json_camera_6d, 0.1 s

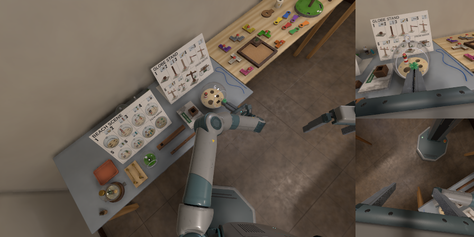R 569 44 651, 9 37 93, -99 -4 11, 128. L 298 -101 1086, -48 -52 71, 82 -56 14, 5. Base. Camera 1898, -9 -37 -93
{"right": {"position": [0.569, 0.044, 0.651], "rotation": [-0.081, 0.929, -0.362, -0.993, -0.043, 0.113], "gripper": 0.128}, "left": {"position": [0.298, -0.101, 1.086], "rotation": [-0.321, -0.649, -0.689, 0.819, -0.556, 0.142], "gripper": 0.005}, "base": [0.000, 0.000, 0.000]}

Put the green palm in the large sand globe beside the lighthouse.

{"right": {"position": [0.569, 0.044, 0.651], "rotation": [-0.081, 0.929, -0.362, -0.993, -0.043, 0.113], "gripper": 0.128}, "left": {"position": [0.280, -0.127, 1.101], "rotation": [-0.322, -0.649, -0.690, 0.820, -0.555, 0.140], "gripper": 0.000}, "base": [0.000, 0.000, 0.000]}
